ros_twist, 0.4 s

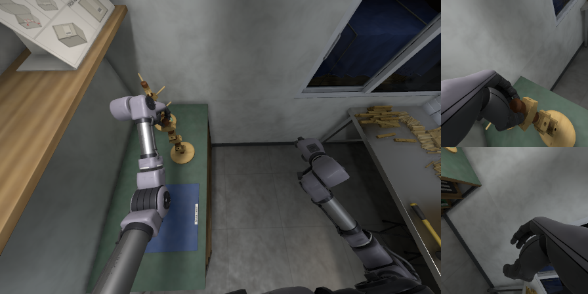R 419 -435 350, 19 -39 -90, 98 6 18, 43, tips 15 18 124, 23 76 125, 5 76 125, -11 40 66, -27 38 59. L 695 160 383, 0 1 -100, -85 53 0, 24, tips 15 -26 124, 22 -66 126, 5 -65 125, -12 -41 57, -27 -39 52. Base. Camera 221 -13 964, 43 -9 -90, -21 -98 0

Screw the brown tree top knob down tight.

right_twist: {linear: {x: 0.000, y: 0.000, z: 0.000}, angular: {x: 0.00, y: 0.00, z: 0.00}}
right_gripper: {position: 0.043}
right_thumb: {thumb_x: 0.000, thumb_y: 0.000, thumb_z: 0.000}
right_index: {index_x: 0.000, index_y: 0.000, index_z: 0.000}
right_middle: {middle_x: 0.000, middle_y: 0.000, middle_z: 0.000}
right_ring: {ring_x: 0.000, ring_y: 0.000, ring_z: 0.000}
right_little: {little_x: 0.000, little_y: 0.000, little_z: 0.000}
left_twist: {linear: {x: 0.001, y: 0.000, z: 0.000}, angular: {x: 0.00, y: -0.01, z: -1.46}}
left_gripper: {position: 0.009}
left_thumb: {thumb_x: -0.004, thumb_y: 0.012, thumb_z: 0.005}
left_index: {index_x: 0.000, index_y: -0.005, index_z: 0.003}
left_middle: {middle_x: 0.000, middle_y: -0.004, middle_z: 0.003}
left_ring: {ring_x: 0.000, ring_y: -0.004, ring_z: -0.002}
left_little: {little_x: 0.000, little_y: 0.000, little_z: 0.000}
cmd_vel: {linear: {x: 0.000, y: 0.000}, angular: {z: 0.000}}
